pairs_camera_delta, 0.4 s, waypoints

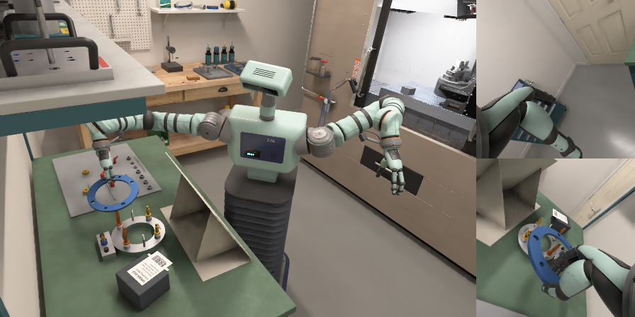R -487 74 1251, -1 81 59, 31 57 -76, 21, tips 13 22 104, 20 56 105, 6 56 105. L 485 80 1060, -4 87 50, -19 -50 85, 81, tips 13 10 103, 18 -89 104, 3 -90 105. Base. Camera 882, 5 -86 -50

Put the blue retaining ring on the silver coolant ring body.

R: position x=+19 y=+15 z=-26 rotation rx=+0.1 ry=-11.8 rz=-6.8 grip=-15 thumb thumb_x=+3 thumb_y=+25 thumb_z=-8 index index_x=-1 index_y=-15 index_z=-5 middle middle_x=-1 middle_y=-15 middle_z=-7 | L: position x=+0 y=+1 z=+0 rotation rx=-0.1 ry=+0.0 rz=+0.0 | base forward=+0 left=+0 turn_left=+0.0
